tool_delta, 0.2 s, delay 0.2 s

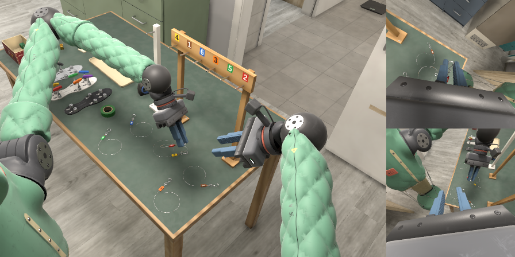R 96 596 536, -70 61 37, 36 -14 92, 29. L 5 776 713, 40 80 -45, -50 -22 -84, 14. Camera 1006, 4 71 70, 100 -5 0

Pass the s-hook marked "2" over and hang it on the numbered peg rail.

R490527522486528513497 L556511470491529507487
